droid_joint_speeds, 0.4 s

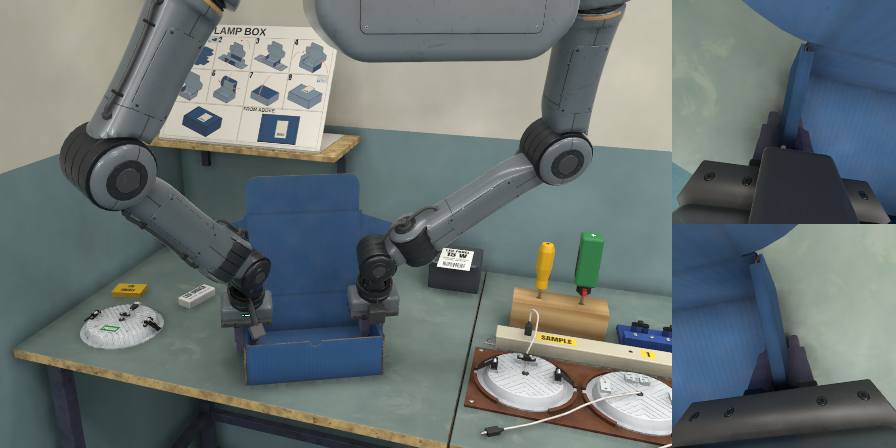R joints 15 10 -89 68 5 -60 -94, 257 1 23, 30 -4 -95, -3 -100 3, 15. L joints -13 35 -47 84 5 -40 52, 267 252 24, 33 2 -94, -1 -100 -3, 17. Torso joints 717. Base. Camera -809 268 687, 92 -17 -36, -17 -98 1

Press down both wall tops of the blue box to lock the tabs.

[0.00, 0.00, 0.00, -0.01, 0.00, 0.01, 0.00, 0.87, -0.03, 0.05, 0.03, 0.14, -0.01, -0.10, 0.00, 0.88, 0.003, 0.000, 0.000, 0.000]
